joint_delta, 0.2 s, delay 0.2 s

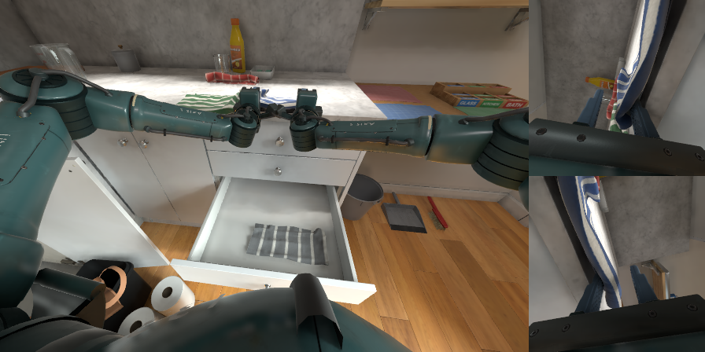R joints 99 10 -108 83 3 -67 17, 680 17 952, 100 7 1, -1 -1 100, 42. L joints 104 34 -115 100 1 -68 20, 669 162 951, 100 8 1, 1 1 -100, 42. Torso joints 207. Base. Head 12 42. Camera 111 17 1142, 73 15 -67, 21 -98 0

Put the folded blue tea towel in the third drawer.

R500499502492507508495500 L501499502493511509495500 E501500
